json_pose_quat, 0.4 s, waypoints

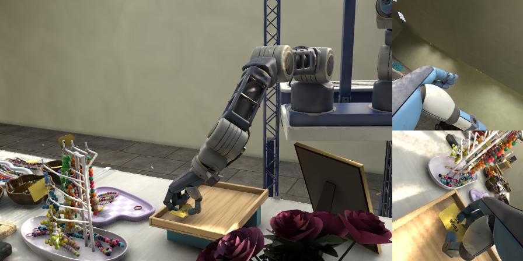R 799 -499 80, 0 0 -100, -17 -98 0, 12, tips 14 21 91, 15 55 92, 5 37 57, -9 35 50. L 667 -73 581, 53 -84 15, -77 -54 -34, 81, tips 13 10 103, 18 -89 104, 3 -89 105, -11 -90 102. Camera 1799 -338 583, -95 -12 -28, -11 99 -4
{"right": {"position": [0.799, -0.499, 0.080], "rotation": [0.001, -0.996, 0.088, 0.000], "gripper": 0.012, "thumb": [0.014, 0.021, 0.091], "index": [0.015, 0.055, 0.092], "middle": [0.005, 0.037, 0.057], "ring": [-0.009, 0.035, 0.050]}, "left": {"position": [0.667, -0.073, 0.581], "rotation": [0.245, 0.509, -0.409, 0.716], "gripper": 0.081, "thumb": [0.013, 0.010, 0.103], "index": [0.018, -0.089, 0.104], "middle": [0.003, -0.089, 0.105], "ring": [-0.011, -0.090, 0.102]}}

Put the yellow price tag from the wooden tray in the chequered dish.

{"right": {"position": [0.799, -0.499, 0.094], "gripper": 0.011, "thumb": [0.014, 0.021, 0.090], "index": [0.015, 0.053, 0.091], "middle": [0.005, 0.036, 0.060], "ring": [-0.009, 0.034, 0.053]}, "left": {"rotation": [0.246, 0.509, -0.409, 0.717]}}
